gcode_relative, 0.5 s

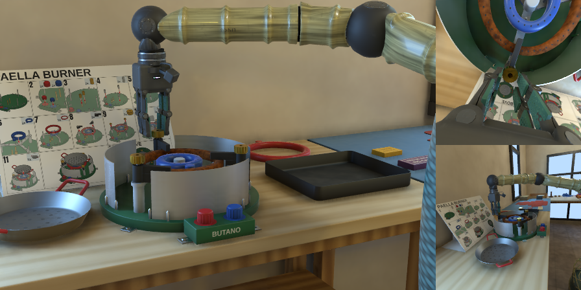R 910 95 120, 0 0 -100, 15 99 0, 31. Base. Camera -291 748 406, 80 -55 -24, -57 -82 0

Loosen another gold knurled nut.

G91 G1 X-33.5 Y-5.2 Z-0.2 A0.0 B0.0 C0.0 S30.8
M100 (base) -0.1 0.0 0.1
